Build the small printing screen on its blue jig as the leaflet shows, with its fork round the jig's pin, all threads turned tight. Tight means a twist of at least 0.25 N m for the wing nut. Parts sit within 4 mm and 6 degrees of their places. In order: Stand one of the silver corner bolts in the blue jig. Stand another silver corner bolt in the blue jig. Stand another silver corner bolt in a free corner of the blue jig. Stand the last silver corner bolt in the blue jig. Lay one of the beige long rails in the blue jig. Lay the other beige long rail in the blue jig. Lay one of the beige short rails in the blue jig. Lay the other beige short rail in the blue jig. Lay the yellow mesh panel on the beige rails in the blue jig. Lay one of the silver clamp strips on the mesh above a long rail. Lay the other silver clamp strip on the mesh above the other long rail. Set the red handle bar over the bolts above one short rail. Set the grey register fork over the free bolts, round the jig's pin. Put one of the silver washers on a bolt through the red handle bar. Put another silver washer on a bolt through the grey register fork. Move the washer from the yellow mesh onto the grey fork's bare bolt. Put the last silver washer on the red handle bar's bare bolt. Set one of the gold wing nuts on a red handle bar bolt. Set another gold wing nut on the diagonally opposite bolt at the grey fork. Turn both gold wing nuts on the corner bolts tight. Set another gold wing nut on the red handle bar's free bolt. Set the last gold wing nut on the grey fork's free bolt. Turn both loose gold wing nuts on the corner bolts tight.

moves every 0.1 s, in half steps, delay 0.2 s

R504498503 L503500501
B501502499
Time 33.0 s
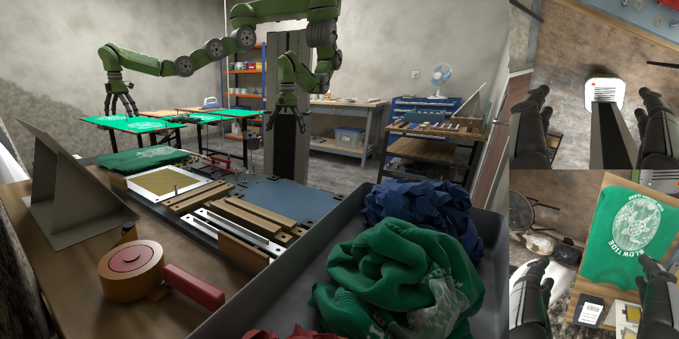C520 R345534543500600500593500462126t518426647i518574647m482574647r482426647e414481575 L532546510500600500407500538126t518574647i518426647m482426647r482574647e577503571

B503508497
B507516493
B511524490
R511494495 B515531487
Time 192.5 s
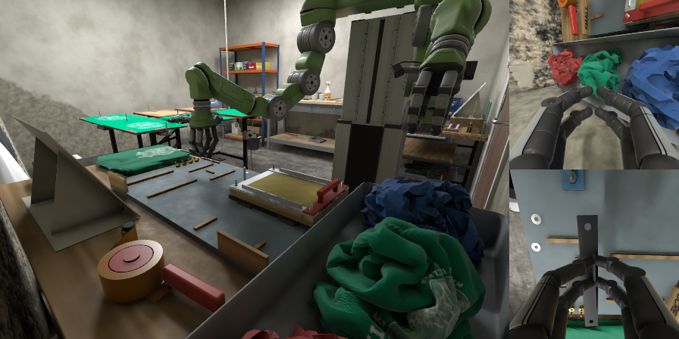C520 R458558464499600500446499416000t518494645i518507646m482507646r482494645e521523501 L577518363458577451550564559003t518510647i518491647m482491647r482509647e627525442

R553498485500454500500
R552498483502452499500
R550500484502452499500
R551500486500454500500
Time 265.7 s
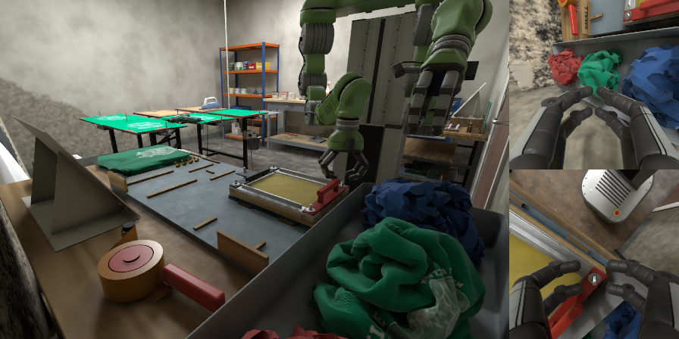C520 R565565422500600500600500496033t518476631i518525630m482524631r482475631e562526495 L578518362458577451549564559003t518510647i518491647m482491647r482509647e626527440

R499482503
hold
hold
hold
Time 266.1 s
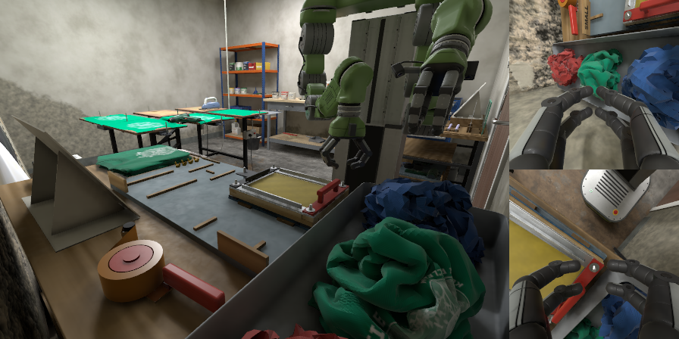C520 R564559423500600500600500496033t518476631i518525630m482524631r482475631e562523495 L578518363458577451549564559003t518510647i518491647m482491647r482509647e626527440

Rt500498502i500502502m500502502r500498502
Rt500488510i500512510m500512510r500488510
Rt500470516i500530516m500530516r500470516
Rt500461513i500537514m500537514r500463514
Rt500465505i500531506m500532506r500469506
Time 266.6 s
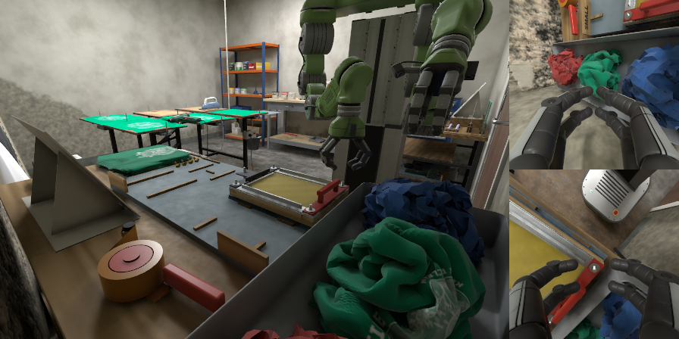C520 R564559423500600500600500496062t518461642i518539641m482538642r482461642e562523495 L578518363458577451549564559003t518510647i518491647m482491647r482509647e626527440

Rt500480499i500519500m500520500r500480499
Ri500510498m500511498r500490498
Ri500505499m500505499
hold
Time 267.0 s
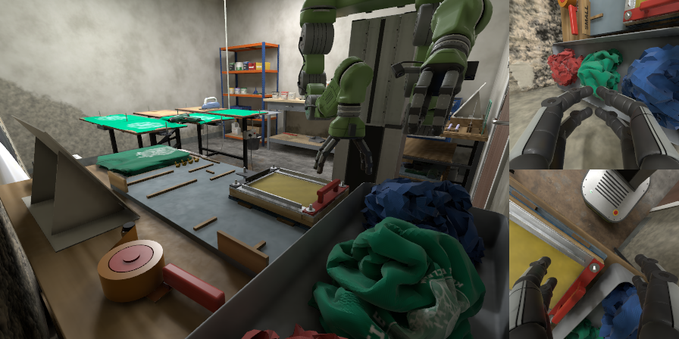C520 R564559422500600500600500496126t518426647i518571647m482572647r482428647e562523495 L578518362458577451549564559003t518510647i518491647m482491647r482509647e626527440

hold
R492500506500498500500t500509500i500493500m500494500r500506500
R479500512500496500500t500513500i500487500m500488500r500512500
R458498523500494500500t500512500i500488500m500489500r500512500
R437498531500490500500t500508500i500489500m500489500r500511500
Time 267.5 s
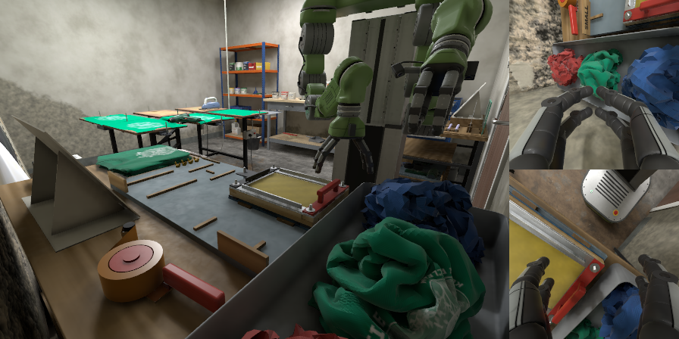C520 R563559423500600500600500497121t518432647i518569647m482570647r482431647e561523496 L578518362458577451549564559003t518510647i518491647m482491647r482509647e626527440

R419498540500486500500t500506500i500488500m500489500r500511500
R410500544500484500500t500504500i500488500m500489500r500511500
R407500548500484500500t500505500i500489500m500489500r500511500
R406500548501484502500t500506500i500488500m500489500r500512500
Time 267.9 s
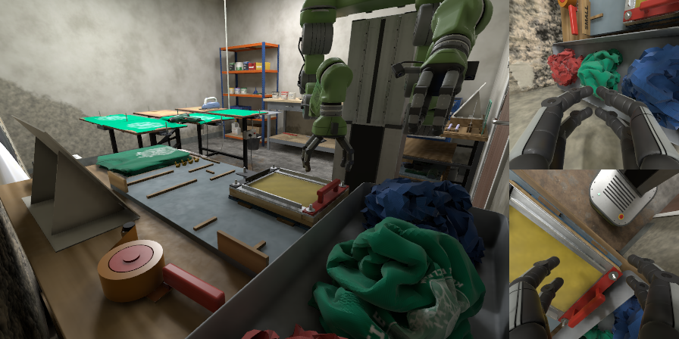C520 R549559430501600500600499505094t518443647i518553647m482555647r482446647e557523503 L578518363458577451549564559003t518510647i518491647m482491647r482509647e626527440

R407498548501484502500t500508500i500488500m500489500r500512500
R410500548501484502500t500509500i500488500m500489500r500512500
R411500550501482502500t500509500i500488500m500488500r500512500
R412500552501482502500t500509500i500488500m500488500r500512500
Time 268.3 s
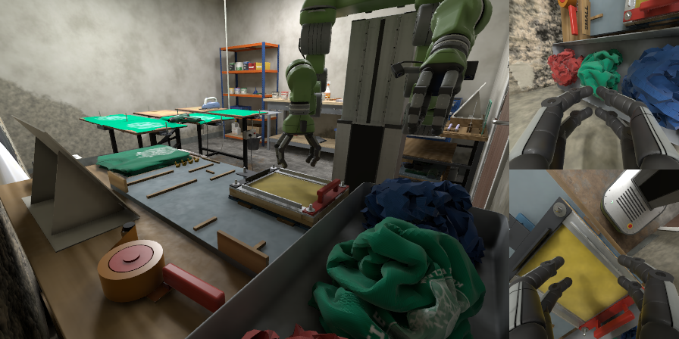C520 R528559440501600500598499517072t518451647i518539647m482542647r482460647e554521509 L577518363458577451549564559003t518510647i518491647m482491647r482509647e626527440

R410498553499484503500t500509500i500488500m500488500r500512500
R413500554501484502500t500512500i500487500m500487500r500513500
R415500555501484502500t500512500i500487500m500487500r500513500
R416498557501484502500t500512500i500494500m500488500r500506500
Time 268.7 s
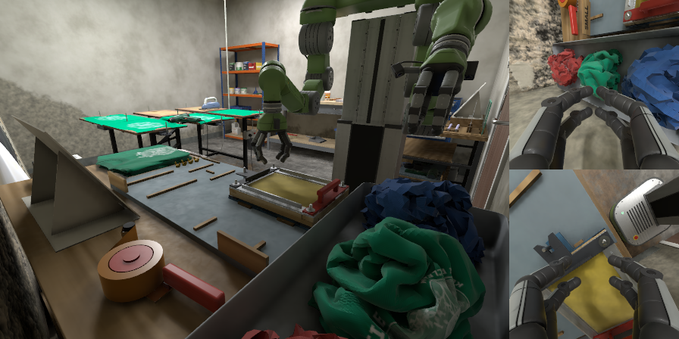C520 R509559451501600499595499530045t518463647i518525647m482528647r482474647e551519511 L577518363458577451549564559003t518510647i518491647m482491647r482509647e626527440

R417498558501484502500t500512500i500495500m500494500r500506500
R418498560501484502500t500512500m500496500
R421498561499484503500t500503499i500493498m500493498r500507498
R422498563499484503500t500502500i500499500m500499500r500501500
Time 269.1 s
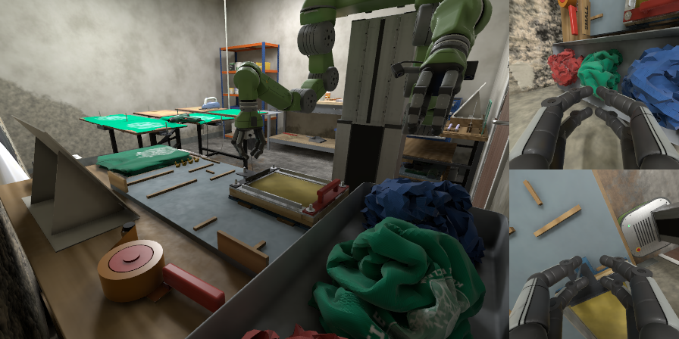C520 R491559463501600500591499542020t518479647i518515647m482516647r482484647e545517512 L577518363458577451549564559003t518510647i518491647m482491647r482509647e626527440

R424500564501484502500t500503500i500501500
R425498566501484502500m500502500
R426498567501484502500r500499500
R427498569501484502500
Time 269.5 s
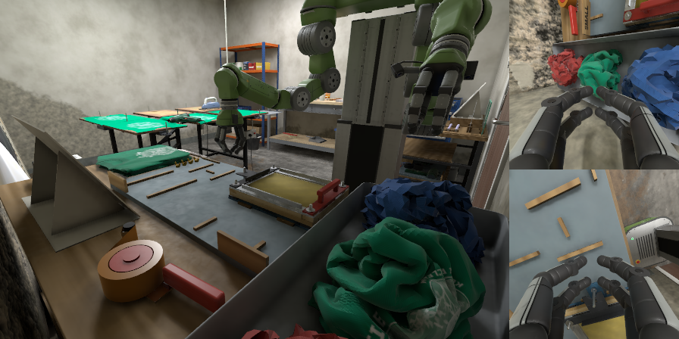C520 R474559477501600499585500552013t518484647i518513647m482513647r482487647e538515513 L577518363458577451549564558003t518510647i518491647m482491647r482509647e626527440

R430498570501484502500
R430498570501484502500
R430498570501484502500
R432498571501484502500
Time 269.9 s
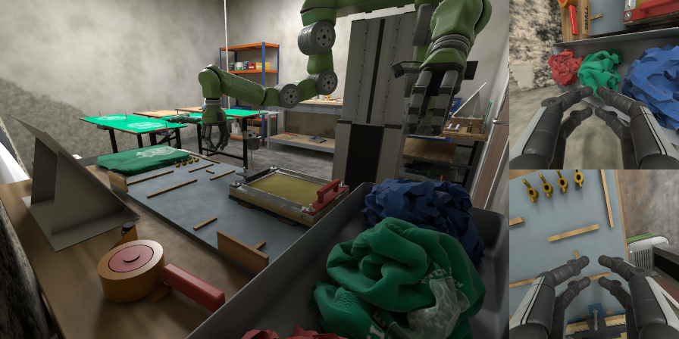C520 R458559492501600499578500562012t518486647i518514647m482514646r482486647e528512515 L577518363458577451549564558003t518510647i518491647m482491647r482509647e626527440

R438500568501484502500
R442502564501486502500
R452516552501488502500
R462530541501490502500
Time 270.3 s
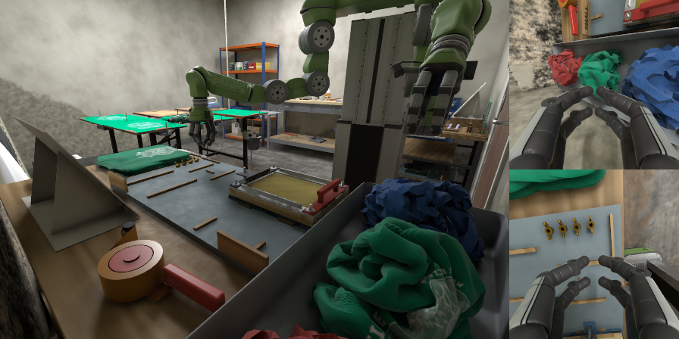C520 R443560506501600500570499571012t518486647i518514647m482514646r482486647e517508519 L577518363458577451550564558003t518510647i518491647m482491647r482509647e626527440

R476542528499494503500
R486546518
R495542509501498502500
R499532503
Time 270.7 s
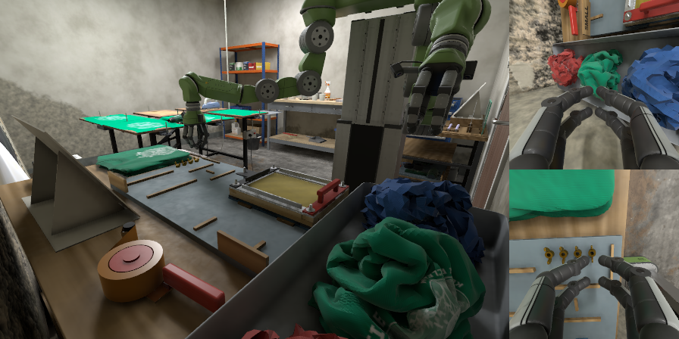C520 R436567515501600499566500576012t518486647i518514647m482514646r482486647e512510521 L577518363458577451550564558003t518510647i518491647m482491647r482509647e626527440

R502520499
R504510498
Re504470500
hold
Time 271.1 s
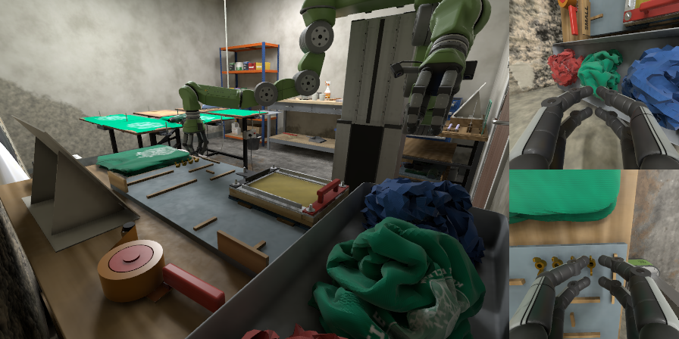C520 R435573515501600500565500576012t518486647i518514647m482514646r482486647e511512521 L577518363458577451550564558003t518510647i518491647m482491647r482509647e626527440

hold
Re503476501
R503498501e500476500 Le499502498
hold
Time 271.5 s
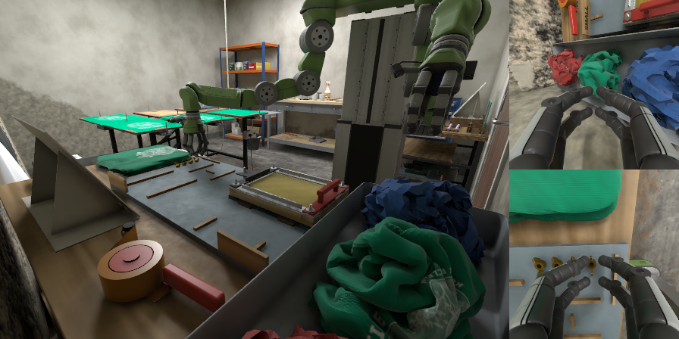C520 R435574515500600500565500576012t518486647i518514647m482514646r482486647e512510521 L577518363458577451550564558003t518510647i518491647m482491647r482509647e626527440

hold
hold
hold
hold
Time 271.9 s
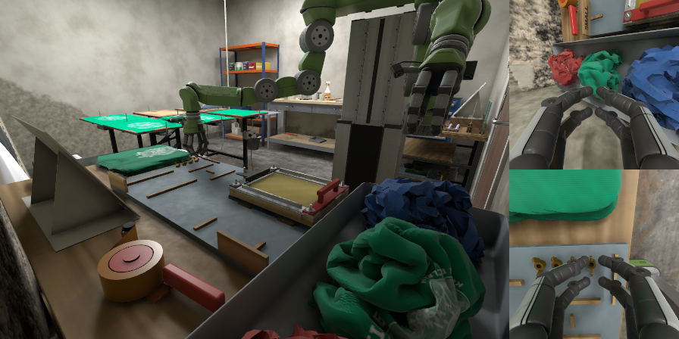C520 R435574515500600500565500576012t518486647i518514647m482514646r482486647e512508521 L577518363458577451550564558003t518510647i518491647m482491647r482509647e626527440

hold
hold
R504496500
hold
R504498498
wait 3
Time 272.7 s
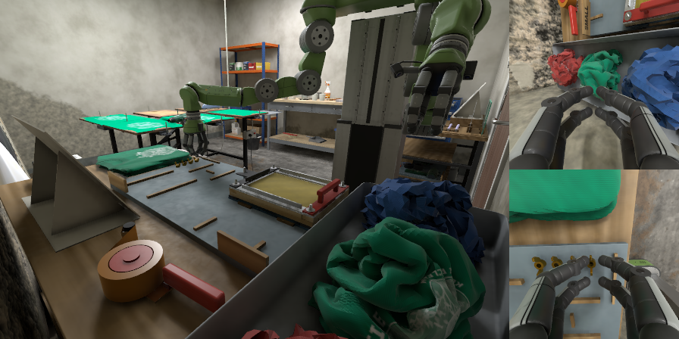C520 R435574515500600500565500576012t518486647i518514647m482514646r482486647e512508521 L577518363458577451550564558003t518510647i518491647m482491647r482509647e626527440

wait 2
R499498498
R496502497501498502500
R498512496
R501522497500498500500t500503500i500497500m500498500r500503500
R502520499t500505500i500495500m500496500r500505500
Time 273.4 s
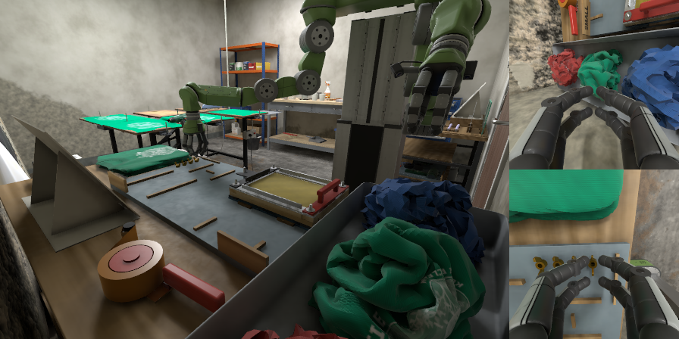C520 R434574515500600500564500577012t518486647i518514647m482514646r482486647e511508521 L577518363458577451550564558003t518510647i518491647m482491647r482509647e626527440

R503512501t500505500i500495500m500496500r500505500
Rt500505500i500495500m500495500r500505500
R503500501t500505500i500495500m500495500r500505500
Rt500501500i500499500m500495500r500505500
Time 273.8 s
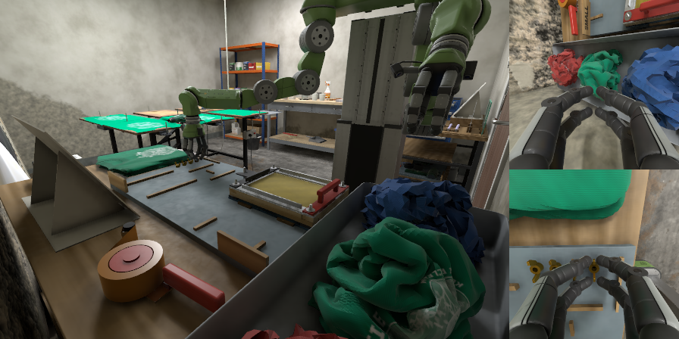C520 R434578514500600500564500577003t518491647i518510647m482510646r482490647e511509521 L577518363458577451550564558003t518510647i518491647m482491647r482509647e626527440

Rt500503498i500494497m500496498r500505497
Rt500508495i500487493m500489494r500512493
Rt500514493i500480490m500482490r500519489
R501494502i500480490m500481490r500519490
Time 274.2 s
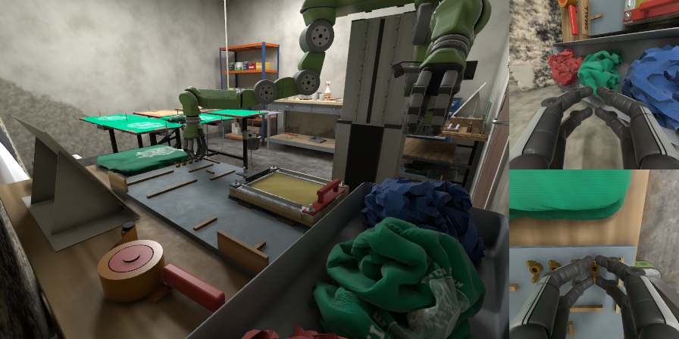C520 R434578514500600500564500577000t518492647i518508647m482509647r482493647e511510521 L577518363458577451550564558003t518510647i518491647m482491647r482509647e626527440

R503478501
R507460496499498503500
R522440481498492501500
R540426458500482500500
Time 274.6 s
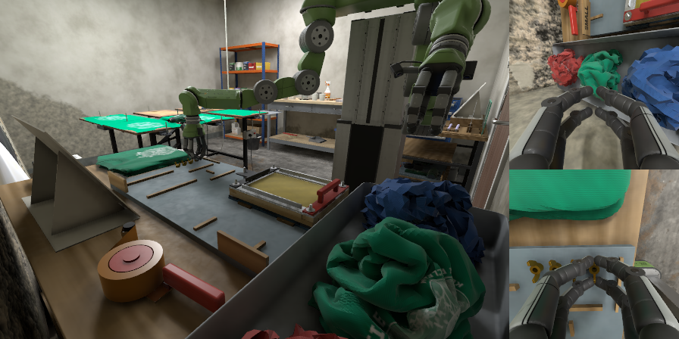C520 R434576514500600500564500577000t518493646i518507646m482508646r482493646e512509521 L577518363458577451550564558003t518510647i518491647m482491647r482509647e626527440

R562422432502470499500
R584430412502462499500
R595454402499458498500
R598480401499456498500
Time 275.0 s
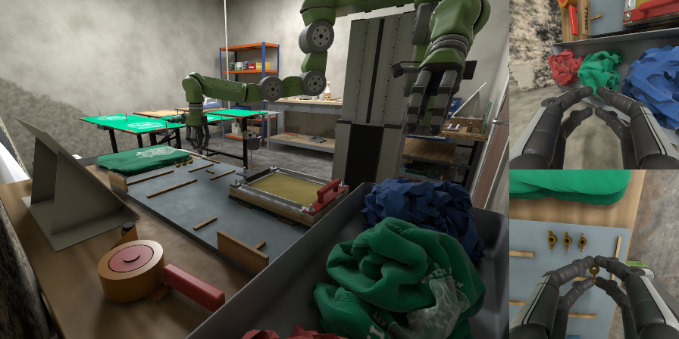C520 R444561503499600500550500586000t518493646i518507646m482508646r482493646e522505517 L577518363458577451550564558003t518510647i518491647m482491647r482509647e626527440

R600494404501456497500e559520480
R601500406499456498500e555528484 Le501498502
R604502407499456498500e552526488
R608498411499456498500e547514491
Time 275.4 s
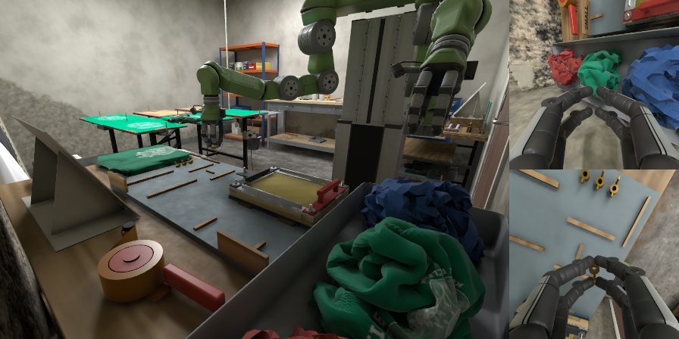C520 R465556482499600500521500598000t518493646i518507646m482508646r482493646e536509513 L577518363458577451549564559003t518510647i518491647m482491647r482509647e626527440

R613500416500456496500e544514494 Le499500498
R612500419499456498500e538516495 Le500496500
R616502423499456498500e536510496
R620500426499456498500e534504497
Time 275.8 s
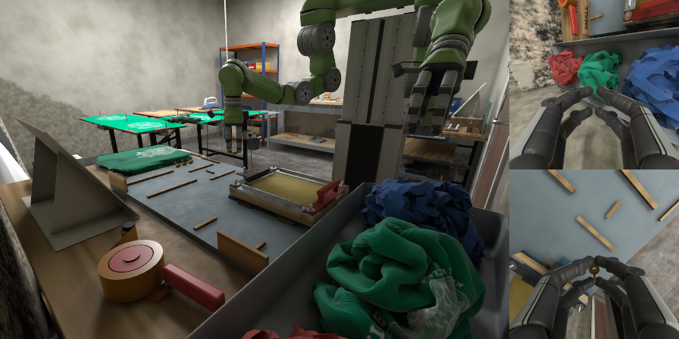C520 R487556464499600500489500599000t518493646i518507646m482508646r482493646e546512512 L577518363458577451550564559003t518510647i518491647m482491647r482509647e626527440

R621500429499456498500e529502495
R624500435499456498500
R628500438498456496500
R630500439498456496500
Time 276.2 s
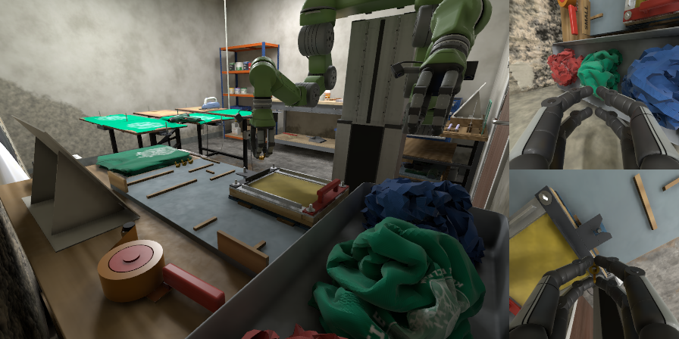C520 R512557448499600500458499591000t518493646i518507646m482508646r482493646e553512511 L577518363458577451550564559003t518510647i518491647m482491647r482509647e626527440

R632500442499456498500
R632500447499456498500
R630500452499458498500
R623502455499462498500
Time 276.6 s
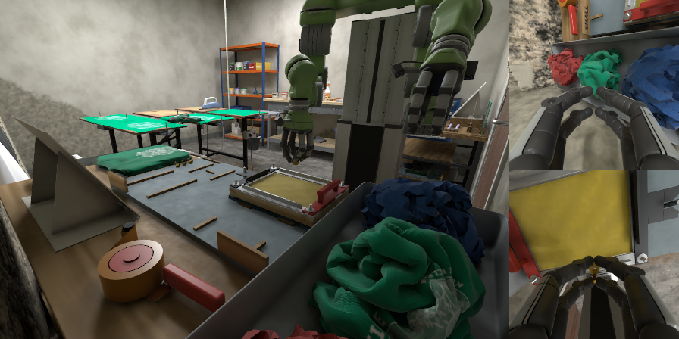C520 R539556435499600500431499572000t518493646i518507646m482508646r482493646e558512507 L577518363458577451549564559003t518510647i518491647m482491647r482509647e626527440

R600506464499468498500
R576512474498476496500
R546518484498484496500
R523524493499492498500
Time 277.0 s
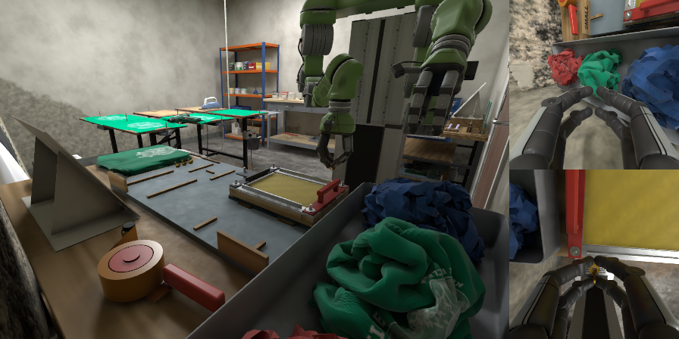C520 R563557425499600500415499552000t518493646i518507646m482508646r482493646e562512500 L578518362458577451549564559003t518510647i518491647m482491647r482509647e626527440

R508520498
R503510501
hold
hold
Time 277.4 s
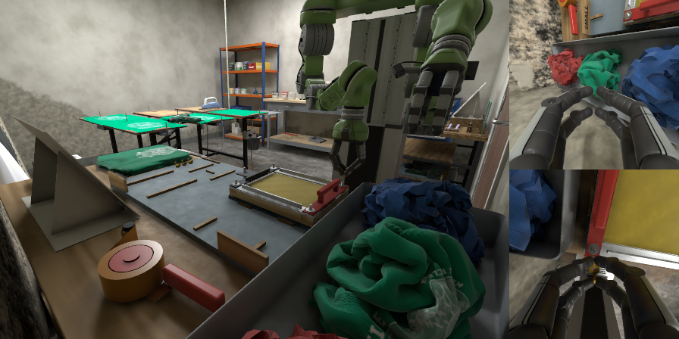C520 R567562423500600500412500547000t518493646i518507646m482508646r482493646e563514499 L578518362458577451549564559003t518510647i518491647m482491647r482509647e626527440

R500500504
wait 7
R499500503
R497500504
hold
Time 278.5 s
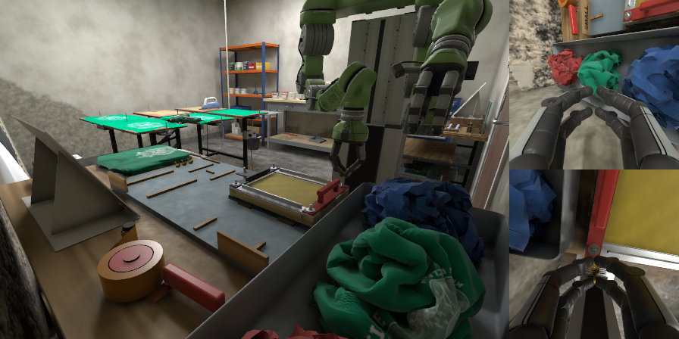C520 R567562424500600500412500547000t518493646i518507646m482508646r482493646e563515499 L578518362458577451549564559003t518510647i518491647m482491647r482509647e626527440

hold
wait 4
R498500496
R496500491
R490500485
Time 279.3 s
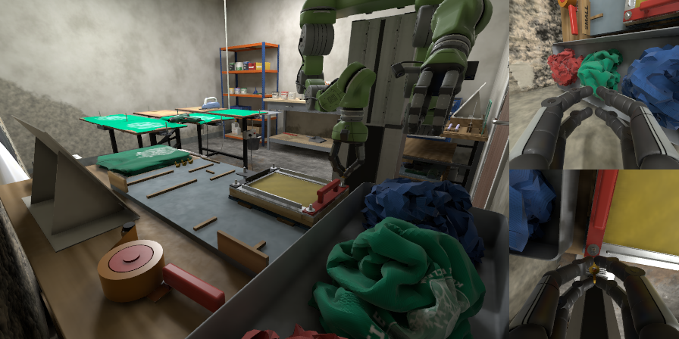C520 R567562423500600500412500547000t518493646i518507646m482508646r482493646e563515499 L578518363458577451549564559003t518510647i518491647m482491647r482509647e626527440

R489498478
R491500482
R494500487
R496502495
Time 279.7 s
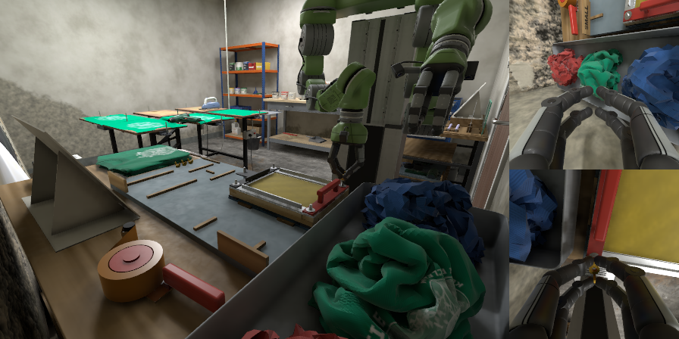C520 R565563419500600500412500548000t518493646i518507646m482508646r482493646e562514495 L578518362458577451549564559003t518510647i518491647m482491647r482509647e626527440

R498504501
R499504503
R499504503
R501504502
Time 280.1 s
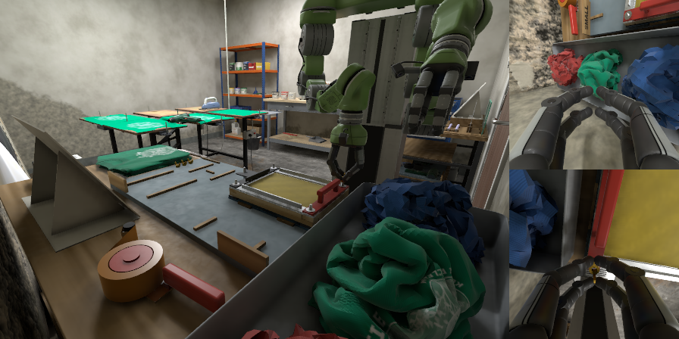C520 R565564418500600500412500547000t518493646i518507646m482508646r482493646e562514494 L578518363458577451549564559003t518510647i518491647m482491647r482509647e626527440

R501504502
hold
Rr500518491
hold
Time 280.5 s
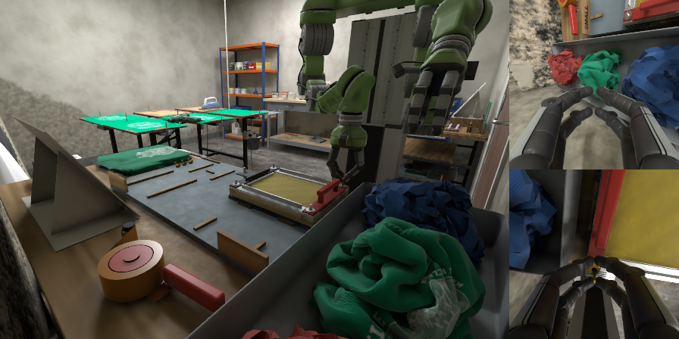C520 R565565418500600500412500547000t518493646i518507646m482508646r482493646e562515494 L578518362458577451549564559003t518510647i518491647m482491647r482509647e626527440

hold
R499504503t500507497i500490496m500490496r500509496
R499510503t500501500i500499500m500499500r500501500
Rt500499500i500501500m500501500r500499500
Rt500498500i500501500m500502500r500499500
Rt500498499i500502499m500502499r500498499
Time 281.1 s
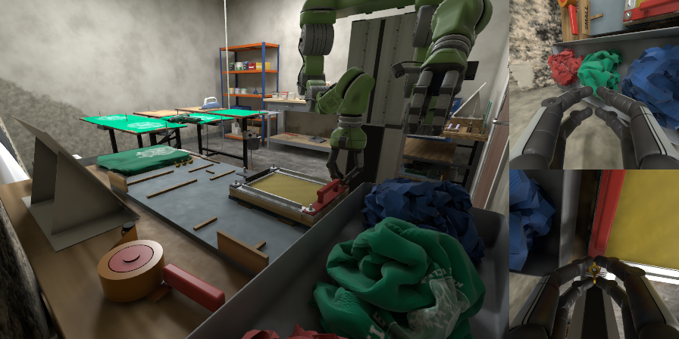C520 R564566418500600500412500547001t518492647i518509647m482509646r482492647e562515494 L578518363458577451549564559003t518510647i518491647m482491647r482509647e626527440

Rt500497500i500502500m500502500r500497500
Rt500495500i500505500m500505500r500494500
hold
Rt500497500
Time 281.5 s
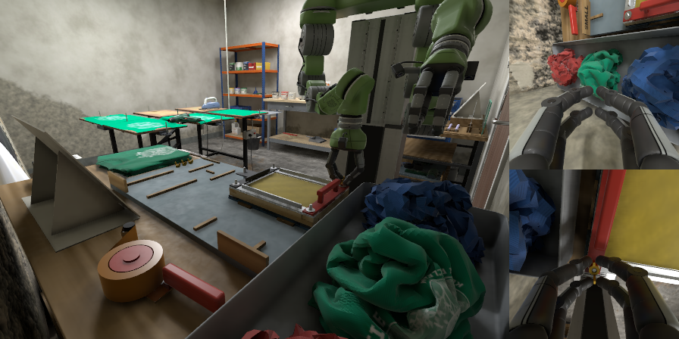C520 R564566418500600500412500547007t518488646i518511646m482512646r482489646e562515494 L578518362458577451549564559003t518510647i518491647m482491647r482509647e626527440

hold
R501496502i500501500
R501482502
R497468504t500501500i500499500m500499500r500501500
R487464509500504500500t500503499i500495498m500496499r500505499
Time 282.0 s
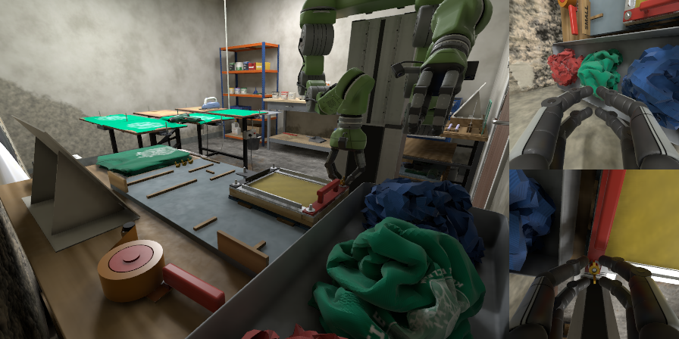C520 R565565418500600500412500547013t518485646i518515647m482515646r482485646e562515494 L578518363458577451549564559003t518510647i518491647m482491647r482509647e626527440

R470466517500510500500t500501500i500499500m500499500r500501500
R440478532500520500500
R408492545500530500500t500499501i500502501m500501501
R389500556500538500500
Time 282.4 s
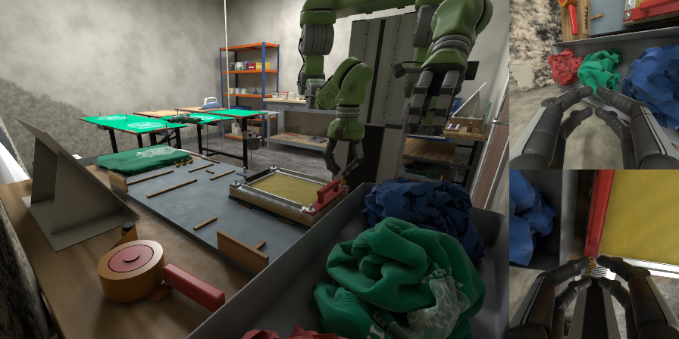C520 R560558420500600499415500552010t518487646i518512646m482513646r482488646e560512497 L578518362458577451549564559003t518510647i518491647m482491647r482509647e626527440

R381500561500540500500
R380500563501540502500e479494535 L500500504
R380500563501542502500 L500506509502500499500e500502504
R382500564503542501500 L495520522505502496500e501506511
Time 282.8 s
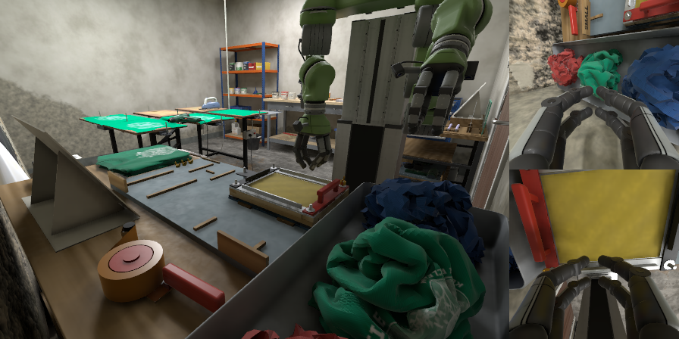C520 R536558432501600499432501573012t518486647i518514647m482514647r482487646e555513506 L577518363458577451549564558003t518510647i518491647m482491647r482509647e626527440

R385500565503542501500 L491534536507502492500e502510521
R384498568501542502500 L485544552510504488500e504508531
R386500571501542502500 L482550567514506487500
R388500572501542502500 L481552574514506484500
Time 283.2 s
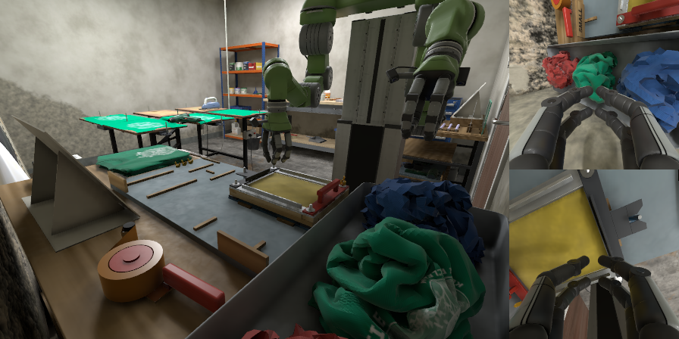C520 R511558445501600499458501591012t518486647i518514647m482514647r482487646e550512510 L576524368461580455553560560003t518510647i518491647m482491647r482509647e627528445

R389500574501542502500 L481552574514504484500
R389500574501540502500 L480554572516506483500
R392500575501540502500 L481554570517506485500
R396500578502542504500 L481552571517506485500
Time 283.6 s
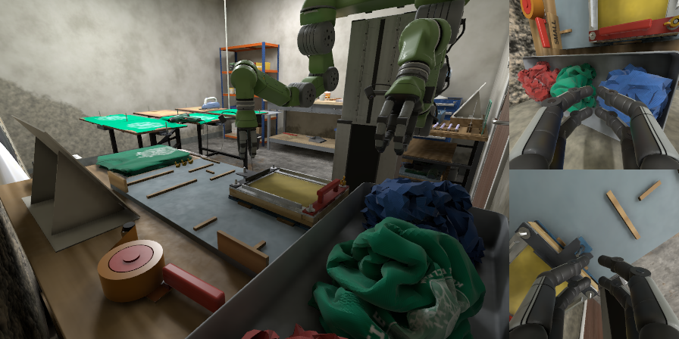C520 R487558461501600499488501599012t518486647i518514647m482514647r482487646e542512510 L572535384469588465561547564003t518510647i518491647m482491647r482509647e629529452

R396500580502542504500 L480552572515506486500
R398498583501542502500 L480546572515506486500
R397498586501542502500 L481538571516506483500
R399498585501540502500 L482522569515504486500
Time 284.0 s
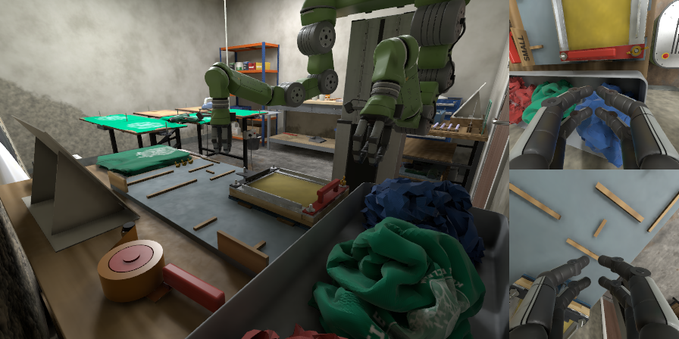C520 R464558478500600499518501598012t518486647i518514647m482514647r482487646e530511512 L568547399478595476569532565003t518510647i518491647m482491647r482509647e630530456

R401498584501540502500 L482510564514504487500
R408500581501540502500 L487504555513504489500
R416508574502536504500 L491508545511504490500
R435530558502528504500 L493520530508504494500
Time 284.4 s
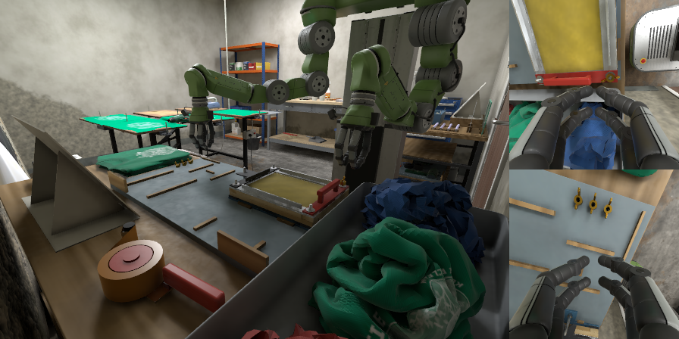C520 R443558496501600499547500588012t518486647i518514647m482514647r482487646e515508515 L564552414489598487574517565003t518510647i518491647m482491647r482509647e629526457

R454552543501520502500 L496530520505502497500
R474558524501512502500 L501532511504500498500
R487552511501506502500 L502526504
R497534504 L504518498
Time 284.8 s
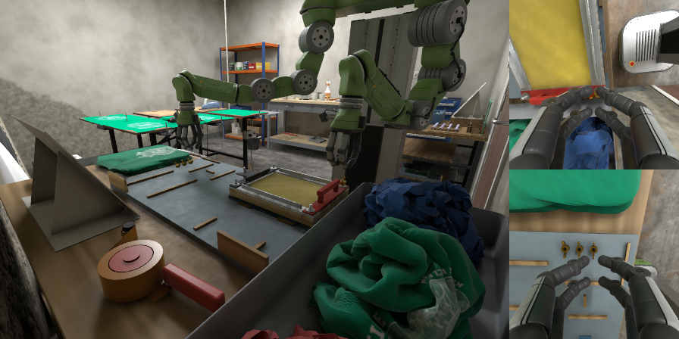C520 R430567508501600500562500578012t518486647i518514647m482514647r482487646e506509518 L562556420493599492575511565003t518510647i518491647m482491647r482509647e629528457

R501518502 L504510500
R502506499
R502500499499500503500 L503500501
hold
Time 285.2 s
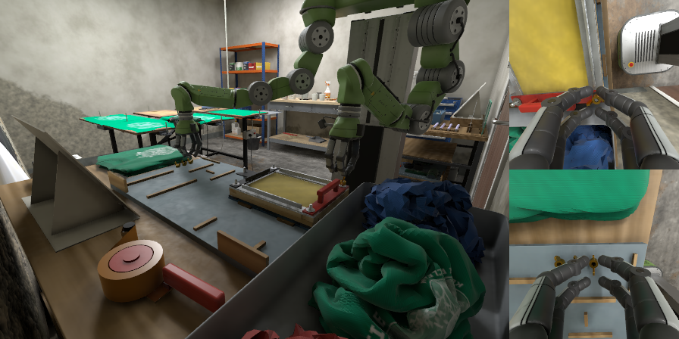C520 R429574508501600500564500577012t518486647i518514647m482514647r482487646e505511518 L562560420493599493575510565003t518510647i518491647m482491647r482509647e629529458

R503498501
hold
hold
R504498500 L504498498
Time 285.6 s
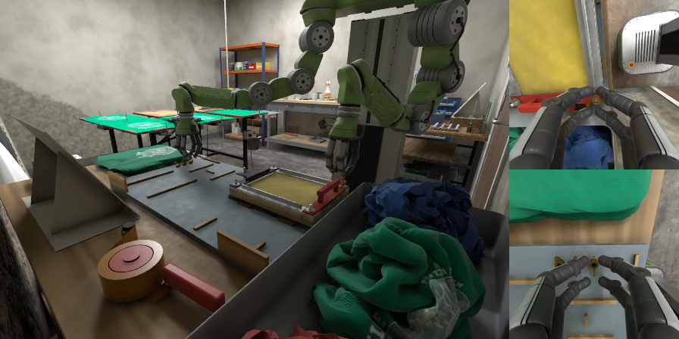C520 R429574508500600500564500577012t518486647i518514647m482514647r482487646e506511518 L562560420493599492575510565003t518510647i518491647m482491647r482509647e629529457

R505496497 L505500497
hold
R504498500
hold
hold
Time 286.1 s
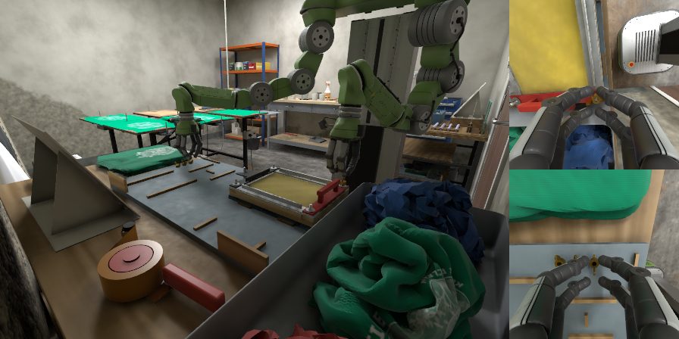C520 R429574508500600500564500577012t518486647i518514647m482514647r482487646e506511518 L562560420493599492575510565003t518510647i518491647m482491647r482509647e629529458

hold
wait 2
R500508500502502499500
R500518500502504499500t500503500i500497500m500497500r500502500
R500520500t500505500i500495500m500495500r500504500
